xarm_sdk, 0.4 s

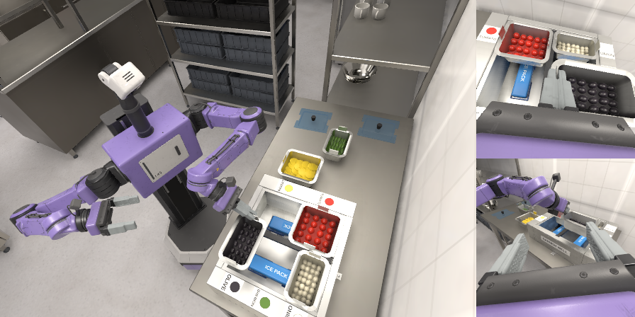R 365 -213 380, 50 85 -16, 86 -48 18, 94. L 589 62 265, 77 29 -58, 35 -94 0, 3. Base. Camera 946 -162 1072, -54 34 -77, 67 73 -15
right.set_servo_cartesian([365.2, -213.4, 379.8, 130.9, -75.9, 109.3])
right.set_gripper_position(850)
left.set_servo_cartesian([588.8, 61.5, 264.9, -179.6, -54.9, 19.9])
left.set_gripper_position(26)
base.move(0.0, 0.0, 0.0)

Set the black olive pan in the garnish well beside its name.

right.set_servo_cartesian([363.9, -213.4, 380.3, 130.6, -75.9, 109.6])
left.set_servo_cartesian([584.7, 62.5, 239.5, -180.7, -54.9, 20.8])
left.set_gripper_position(0)
base.move(0.1, 0.0, 0.0)
